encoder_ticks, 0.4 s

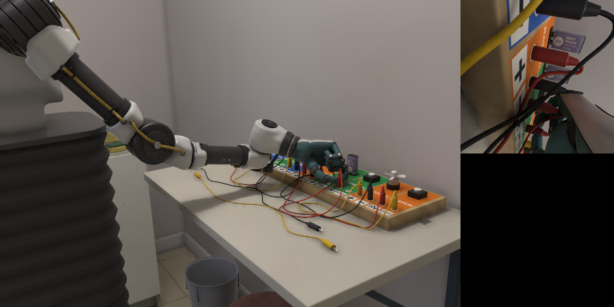R joints 34 0 45 -72 -48 17, 631 -370 907, 1 -88 -48, 100 -1 4, 2, tips 16 34 106, 18 58 109, 6 45 63, -10 44 55, -22 42 51. Torso joints 412. Base. Camera -55 -1060 1261, 46 84 -28, 87 -50 -5
2434,2052,2556,1228,1506,2245,2,16,34,106,18,58,109,6,45,63,-10,44,55,-22,42,51,412,0,0,2048

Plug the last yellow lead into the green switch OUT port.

2408,2031,2710,1334,1434,2104,11,17,28,106,17,67,108,6,43,71,-10,42,62,-22,40,56,412,0,0,2048
